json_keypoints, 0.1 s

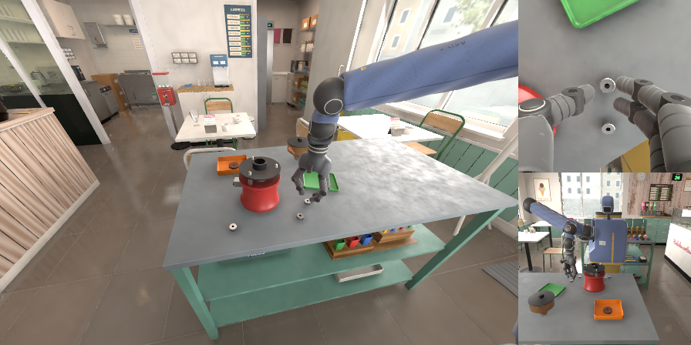R 616 -263 894, 0 0 -100, -68 -73 0, 25, tips 0 -25 177, 15 23 178, -15 23 178. Camera 142 -16 1336, 82 -10 -57, -12 -99 0
{"arm": {"points": [616.0, -263.3, 1014.0, 631.2, -246.5, 893.9, 600.4, -279.8, 894.0], "thumb": [0.0, -24.7, 176.6], "index": [15.2, 23.1, 178.0], "middle": [-15.2, 23.2, 177.9]}}

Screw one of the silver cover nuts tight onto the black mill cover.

{"arm": {"points": [615.1, -263.9, 998.5, 630.5, -247.0, 878.5, 599.2, -280.6, 878.5], "thumb": [0.0, -25.0, 176.7], "index": [15.2, 23.5, 178.1], "middle": [-15.2, 23.6, 178.0]}}
